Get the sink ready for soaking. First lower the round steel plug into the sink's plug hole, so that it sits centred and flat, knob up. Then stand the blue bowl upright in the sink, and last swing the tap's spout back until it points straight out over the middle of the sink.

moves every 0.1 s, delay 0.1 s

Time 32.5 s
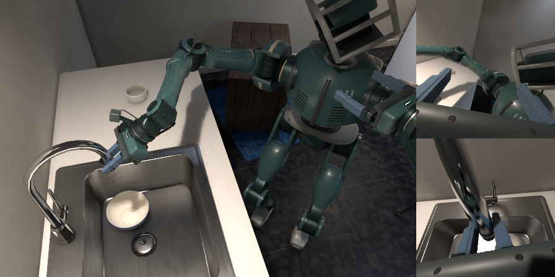C549 R433678372423557472465499594023e492652458 L585618388448507585585497553110e648680351

R510503471499508500500
R506503477499506500500
R503503482499504500500
R501503490
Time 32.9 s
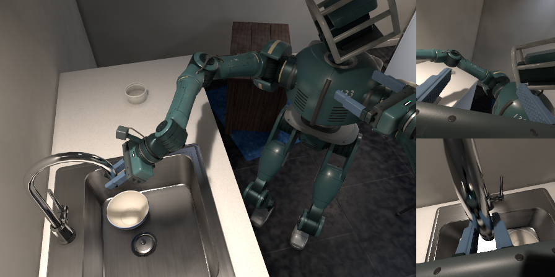C549 R436678362420558482477499597023e501653443 L585618388448507585585497553110e648680351

hold
R499503498499499500500
hold
hold
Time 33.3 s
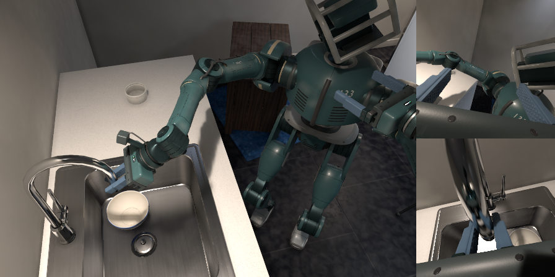C549 R437677360420557483478499598023e502654441 L585618388448507585585497553110e648680351

R500501500500500500500
hold
hold
hold
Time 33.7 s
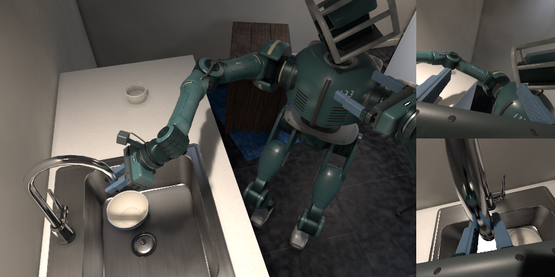C549 R437677360420557483478499598023e502654441 L585618388448507585585497553110e648680351

R500500500
hold
hold
hold
R500500500500500500538
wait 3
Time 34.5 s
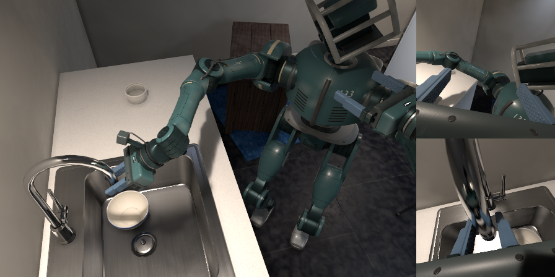C549 R437677360420557483478499598042e502654441 L585618388448507585585497553110e648680351

hold
hold
R500500500500500500516
R505498501499499500500
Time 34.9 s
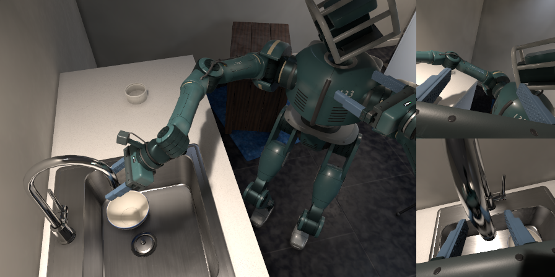C549 R437677360420557483478499598062e502654441 L585618388448507585585497553110e648680351

R513496503
R524492507
R535487509
R541483510
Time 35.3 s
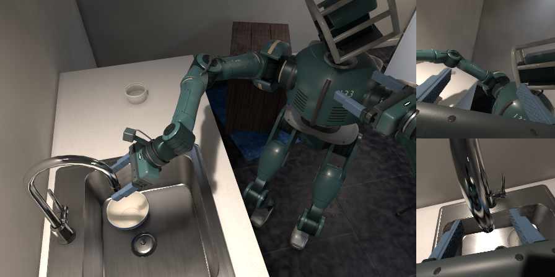C549 R444675362420557481477500597077e500649447 L585618388448507585585497553110e648680351

R542482511
R536485510
R526489507
R515494503
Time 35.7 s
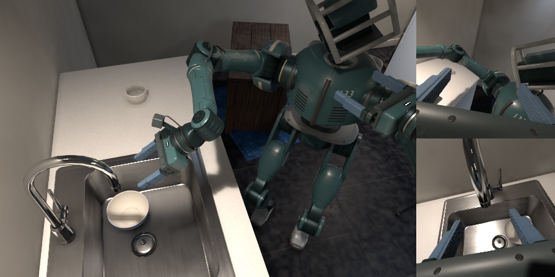C549 R458669365420557481477500597077e500644450 L585618388448507585585497553110e648680351

R506498501
hold
hold
hold
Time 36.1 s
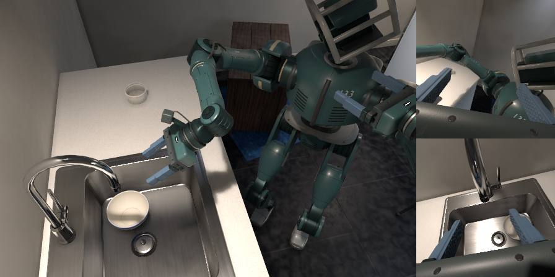C549 R462668366420557481477500597077e501643451 L585618388448507585585497553110e648680351

hold
hold
hold
hold
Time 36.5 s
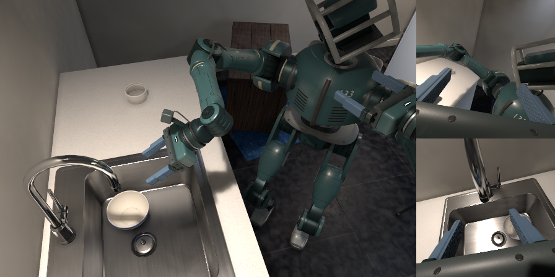C549 R462668366420557481478500597077e501643451 L585618388448507585585497553110e648680351

hold
hold
hold
hold
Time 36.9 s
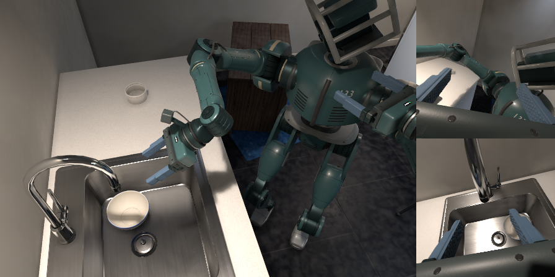C549 R462668366420557481478500597077e501643451 L585618388448507585585497553110e648680351

done
